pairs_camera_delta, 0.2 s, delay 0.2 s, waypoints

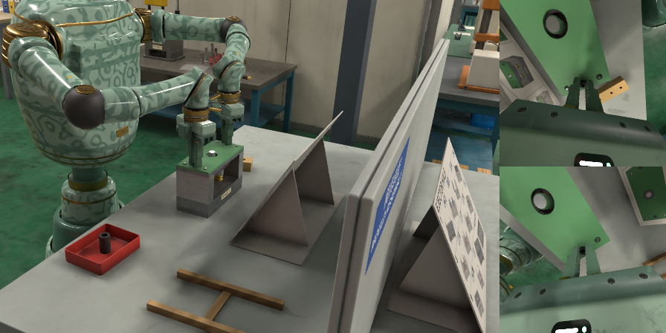R -145 -13 1317, -5 91 40, 67 33 -66, 12. L -69 -79 1477, -5 91 41, -51 -38 77, 12. Base. Camera 687, 5 -91 -41

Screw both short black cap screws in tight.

R: position x=+0 y=+0 z=+0 rotation rx=-0.8 ry=+16.9 rz=+7.2 grip=-12 | L: position x=+0 y=-1 z=-1 rotation rx=-1.2 ry=+16.4 rz=+7.9 grip=-12 | base forward=+0 left=+1 turn_left=+0.0
